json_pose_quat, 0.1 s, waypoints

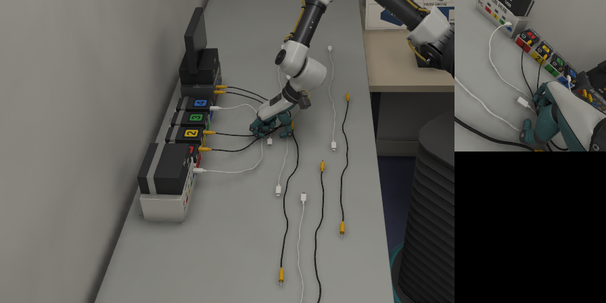R 477 -386 849, 1 1 -100, 81 -59 0, 24, tips 17 20 107, 16 75 107, 6 43 74, -10 40 66, -21 39 60. Base. Camera 1213 666 1815, -38 -69 -62, -84 54 -8
{"arm": {"position": [0.477, -0.386, 0.849], "rotation": [0.003, -0.892, -0.453, -0.009], "gripper": 0.024, "thumb": [0.017, 0.020, 0.107], "index": [0.016, 0.075, 0.107], "middle": [0.006, 0.043, 0.074], "ring": [-0.010, 0.040, 0.066], "little": [-0.021, 0.039, 0.060]}, "base": [0.000, 0.000, 0.000]}

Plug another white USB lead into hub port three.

{"arm": {"rotation": [0.005, -0.892, -0.453, -0.007], "gripper": 0.025, "index": [0.016, 0.078, 0.108], "ring": [-0.010, 0.040, 0.065], "little": [-0.021, 0.039, 0.059]}, "base": [0.000, 0.000, -0.001]}
